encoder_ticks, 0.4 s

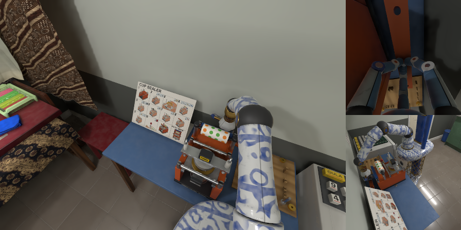R joints -9 61 -6 70 6 50 51, 641 55 842, 0 0 -100, 66 -76 1, 3, tips 0 -9 146, 9 6 146, -8 4 146. Torso joints 579. Base. Camera 17 176 1605, 66 21 -72, 31 -95 0
1949,2737,1984,2840,2118,2615,2628,3,0,-9,146,9,6,146,-8,4,146,579,0,0,2048

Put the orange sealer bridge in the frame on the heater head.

1941,2625,1974,2842,2112,2727,2634,24,0,14,131,-19,-12,122,20,-12,122,580,0,0,2048
